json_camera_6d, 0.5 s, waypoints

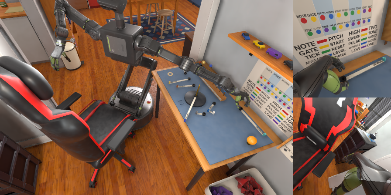R -607 -239 1159, 1 68 74, -44 66 -61, 96, tips 15 -12 123, 21 106 124, 4 106 125, -13 107 122, -28 104 102. L 661 59 1094, 25 90 35, -96 28 -1, 37, tips 15 -21 124, 24 -73 125, 7 -73 125, -10 -40 66, -21 -39 59. Base. Camera 1604, -1 -67 -74
{"right": {"position": [-0.607, -0.239, 1.159], "rotation": [0.899, 0.320, -0.299, -0.438, 0.665, -0.605], "gripper": 0.096, "thumb": [0.015, -0.012, 0.123], "index": [0.021, 0.106, 0.124], "middle": [0.004, 0.106, 0.125], "ring": [-0.013, 0.107, 0.122], "little": [-0.028, 0.104, 0.102]}, "left": {"position": [0.661, 0.059, 1.094], "rotation": [0.105, 0.335, -0.936, -0.961, 0.276, -0.009], "gripper": 0.037, "thumb": [0.015, -0.021, 0.124], "index": [0.024, -0.073, 0.125], "middle": [0.007, -0.073, 0.125], "ring": [-0.010, -0.040, 0.066], "little": [-0.021, -0.039, 0.059]}, "base": [0.000, 0.000, 0.000]}

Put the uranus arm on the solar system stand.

{"right": {"position": [-0.607, -0.239, 1.159], "rotation": [0.899, 0.320, -0.299, -0.438, 0.665, -0.605], "gripper": 0.096, "thumb": [0.015, -0.012, 0.123], "index": [0.021, 0.106, 0.124], "middle": [0.004, 0.106, 0.125], "ring": [-0.013, 0.107, 0.122], "little": [-0.028, 0.104, 0.102]}, "left": {"position": [0.662, 0.066, 1.102], "rotation": [0.098, 0.335, -0.937, -0.962, 0.272, -0.004], "gripper": 0.037, "thumb": [0.015, -0.022, 0.124], "index": [0.024, -0.073, 0.125], "middle": [0.007, -0.073, 0.125], "ring": [-0.010, -0.040, 0.066], "little": [-0.021, -0.039, 0.059]}, "base": [0.000, 0.000, 0.000]}
